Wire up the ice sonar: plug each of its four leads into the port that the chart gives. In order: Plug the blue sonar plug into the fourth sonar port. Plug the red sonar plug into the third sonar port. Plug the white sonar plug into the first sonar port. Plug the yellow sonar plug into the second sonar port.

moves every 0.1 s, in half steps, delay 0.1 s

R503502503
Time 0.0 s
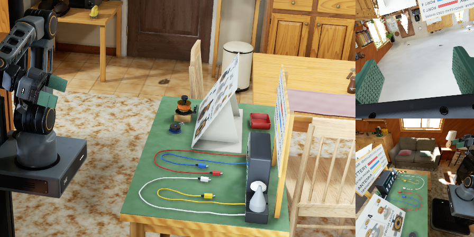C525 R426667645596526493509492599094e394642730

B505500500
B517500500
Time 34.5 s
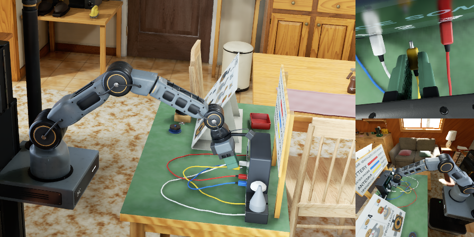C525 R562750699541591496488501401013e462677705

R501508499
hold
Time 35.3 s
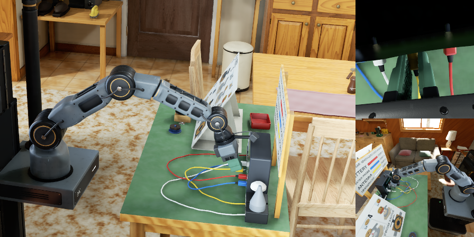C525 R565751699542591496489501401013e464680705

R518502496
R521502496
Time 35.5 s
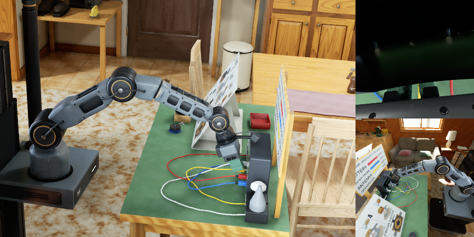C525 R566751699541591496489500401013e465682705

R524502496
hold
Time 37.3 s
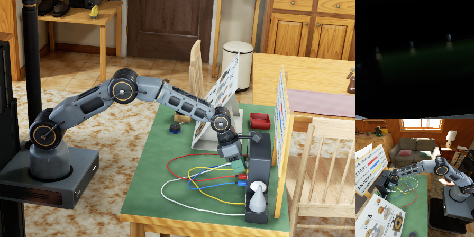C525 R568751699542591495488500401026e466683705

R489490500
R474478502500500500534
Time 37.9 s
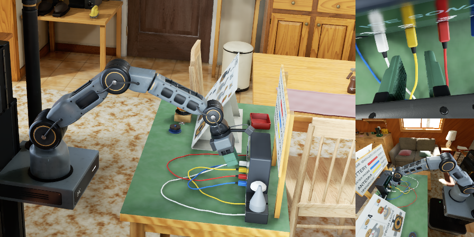C525 R559744699542591495488500401033e458674706

R422470508
R438478507
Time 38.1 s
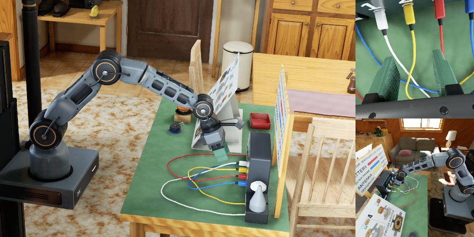C525 R550740700542590495488500401051e451666706

R457486504
R479494501
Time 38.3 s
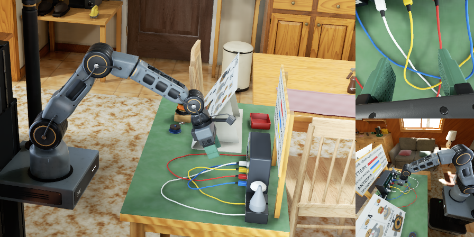C525 R543737701542590495488500401060e444662707

R492498500
hold
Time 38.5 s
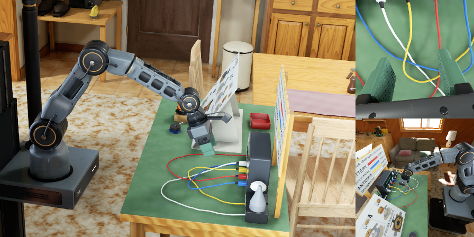C525 R540736701542590495489500401060e442660707

hold
hold
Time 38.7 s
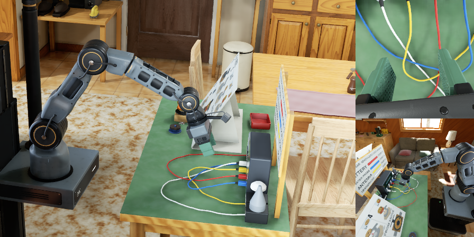C525 R540736701542591495488500401060e442660707

hold
hold
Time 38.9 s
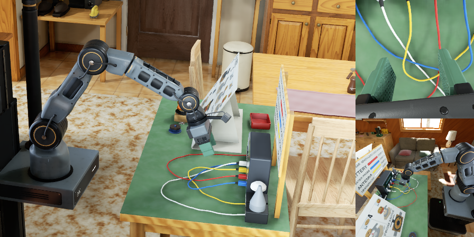C525 R540736701542591495488500401060e442660707

hold
hold
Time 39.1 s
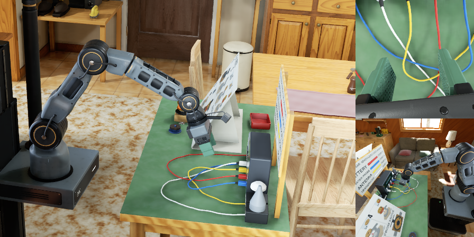C525 R540736701542591495488500401060e442660707

hold
hold
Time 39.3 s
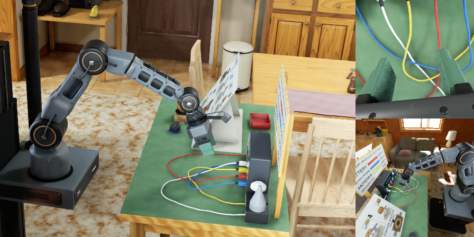C525 R540736701542591495488500401060e442660707

done
